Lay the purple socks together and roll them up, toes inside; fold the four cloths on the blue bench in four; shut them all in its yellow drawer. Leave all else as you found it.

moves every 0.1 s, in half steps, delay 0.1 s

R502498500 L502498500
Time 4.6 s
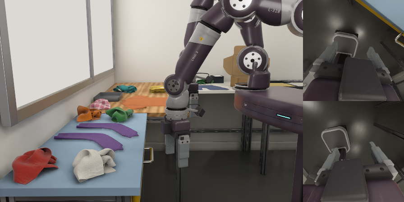C511 R537564508499600500472499596094e560441500 L518581437500600500472500596094e558469421

R502496500 L510494490
R502492502 L521488473
R503490504 L530482459
R503488504 L535480452
R501486504 L538478447
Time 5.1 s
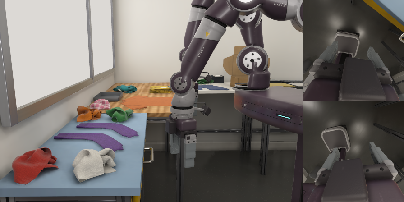C511 R537562509499600500472500596094e561440500 L524578429499600500472500596094e561463417

R499484506 L541476443
R500484508 L545472440
R502484508 L548472435
R501484506 L551470428
R501482506 L554468426
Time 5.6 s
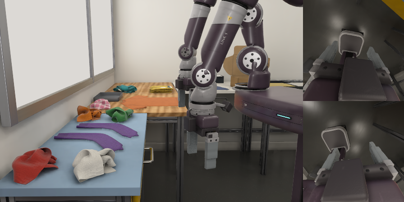C511 R536558511499600500472500596094e565438499 L535571412499600501472499596094e568453406

R502480508 L558466423
R502480510 L559466421
R500480510 L561466418
R500480508 L560466416
R500480508 L560466416
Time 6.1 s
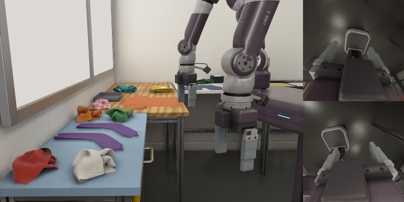C511 R536553513499600500472500596094e569436499 L551563391499600501472499596094e582443393

R500480510 L560464416
R500480510 L560464416
R500480510 L559466417
R500482510 L557468419
R498482509500500498500 L557468421
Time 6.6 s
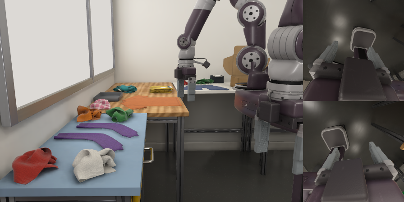C511 R536548516499600500472500596094e572434498 L567553369499600501472499596094e598436385

R498482509 L554468424
R500484508 L551470428
R500486508 L547472431
R500486508 L546474435
R499486506 L541476441
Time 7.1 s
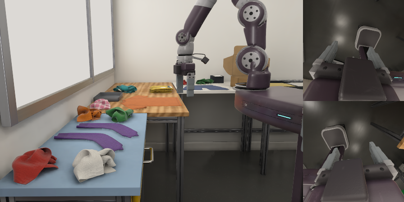C511 R535544518500600500472500596094e574433498 L580546350499600501472499596094e608434382

R499486506 L538478445
R499488506 L535480450
R501490506 L532480455
R501494504 L522486469
hold
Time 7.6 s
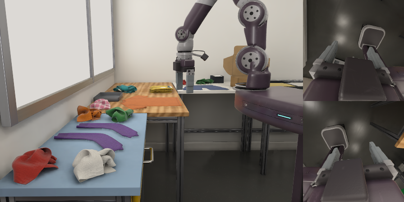C511 R535541520500600500472500596094e576432497 L588541338499600500472500596094e611433379

hold
hold
hold
B501499500
B504496497
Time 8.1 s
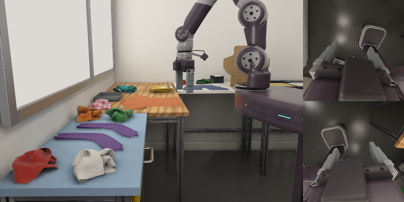C511 R535541520500600500472500596094e576432497 L588541338500600500472500596094e611433379

B511490492
B519482487
B526474483
B533468479
B538463475
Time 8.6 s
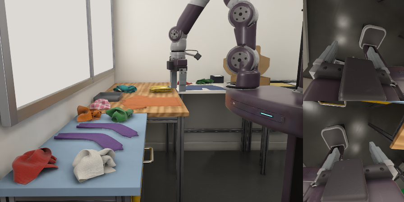C511 R525541532500600500477500597094e564433507 L569541347500600500477500597094e593433388

B542459472
B545456470
B547454469
B548453468
B547453468
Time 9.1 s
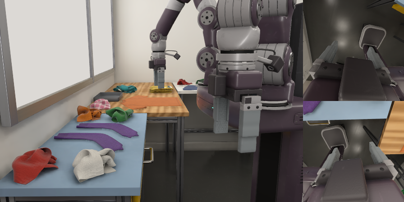C511 R505541559500600500488500599094e542432530 L528541371500600500488500599094e557433408

B545454469
B543457471
B539462474
B534467477
B528473481
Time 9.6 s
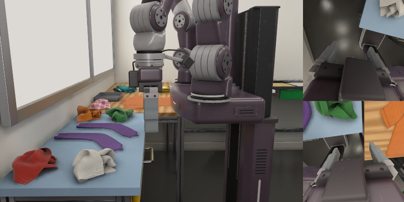C511 R490541587500600500498500600094e524432554 L493541397500600499499501600094e526433431

B522480486
B514487491
B507494496
hold
hold
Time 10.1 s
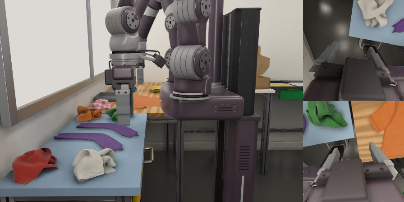C511 R487541595500600500501500600094e519432561 L483541405500600500502500600094e518433438

hold
hold
hold
hold
hold
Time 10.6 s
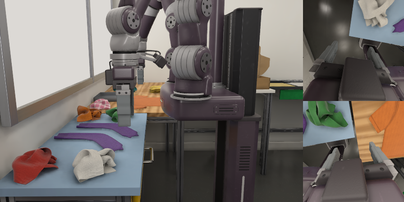C511 R487541595500600500501500600094e519432561 L484541405500600500502500600094e518433438

E501500
E515500
E542501
E573501
E593501
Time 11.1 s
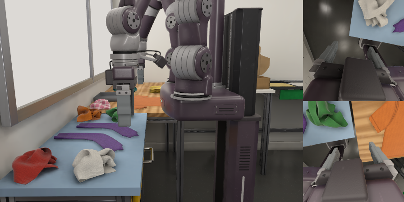C511 R487541595500600500501500600094e519432561 L484541405500600500502500600094e518433438

E591501
E568501
hold
hold
hold
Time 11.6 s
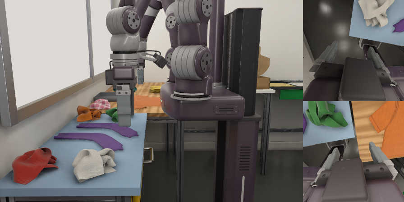C511 R487541595500600500501500600094e519432561 L484541405500600500502500600094e518433438

hold
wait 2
R498500496500498500460 L500500502500500500460
R490502482500492500460 L496504514500496500460
R477506464500484500460 L492510526500494500462
R465510447500474500482 L491514538500490500500
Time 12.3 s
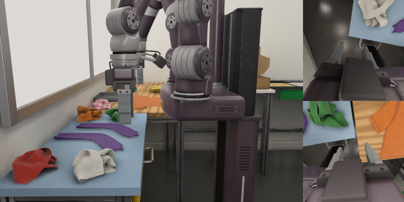C511 R485541592500600500497500600043e518433560 L483542407500600499500501600054e517433439

R457514433500468500500 L487516544500488500500
R453514429498466502500 L487518548500488500500
R451514427498466502500 L487518550502488502500
R453514429498466502500 L485518550502488502500
R455514429498466502500 L485520550502486500500
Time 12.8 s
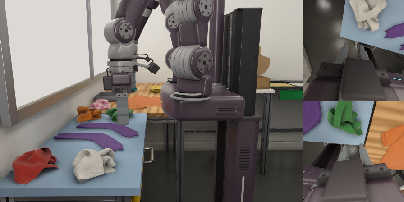C511 R473545573501600501468499595036e511434555 L479547419500600499489501599036e514434442

R453514429498466502500 L485520550502486500500
R451514427498466500500 L487518550502488502500
R451514427498466500500 L487518550502488502500
R451514427496466502500 L487518550502488502500
R451514429496468502500 L487518550502488500500
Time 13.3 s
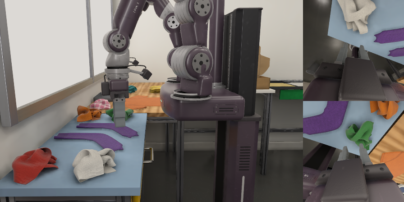C511 R460550553501600501440500580036e500438548 L475552433500600499477501597036e509436445

R453514429498468502500 L485518552502486500500
R453514427498466502500 L485518552502486502500
R451512427498466502500 L487518550502488502500
R451512427498466502500 L487518550502488500500
R453514427498466502500 L487518550502488500500
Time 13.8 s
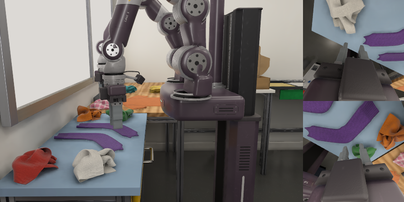C511 R446554534501600501418500558036e489444539 L471558446500600499466501594036e501439450

R453514429496466502500 L487518550502488502500
R453514429496466500500 L487520550502486502500
R453522431498466500500 L487526546502488502500
R453532435498468502500 L487532542502490500500
R455546441498472502500 L487536538502492500500
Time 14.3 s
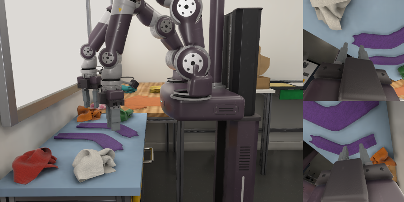C511 R434559514501600501404501529036e479454528 L467564459500600499455501589036e493444457

R457558445498474502500 L489540534502492502500
R459564449498474502500 L488544530500494502500
R461560451498476502500 L490542528500494500500
R469548462498482502500 L494534524
R480532474498486502500 L496522516502498502500
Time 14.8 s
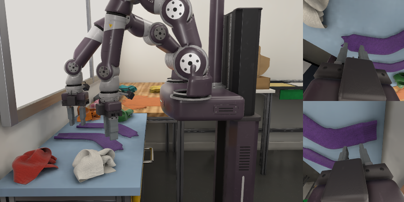C511 R422575500501600501400501506036e469472519 L464576468501600499449501586036e484453464

R490516486 L498510508502498502500
hold
hold
R500498502
hold
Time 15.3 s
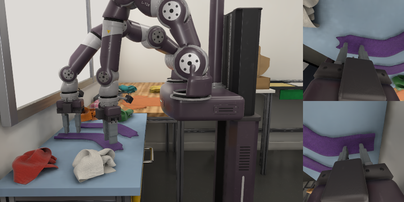C511 R420578497501600500400501502036e468475518 L463578469500600500448500586036e483454464

hold
L502498502
R502496502
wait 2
L502498500
hold
R502500500 L502500500
R502506500 L502504500
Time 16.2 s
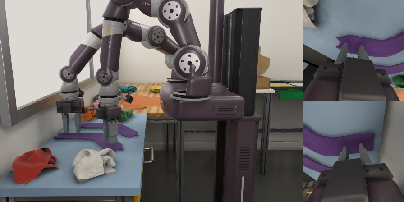C511 R420578498500600500400500502036e468474518 L463578469500600500448500586036e483454464

R502510500 L502508500
R502510500 L502510502
R502508500 L502510502
R502508500 L502508500
R502510500 L500508500
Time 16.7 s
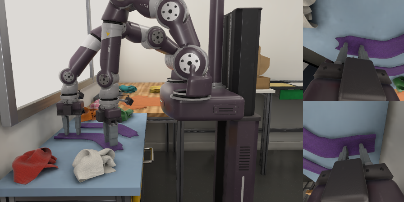C511 R420581497500600500400500502036e467476518 L463581469500600500448500586036e481456465

R502510500 L500510500
R502508500 L502510500
R502508500 L504508500
R502498500 L502498500
hold
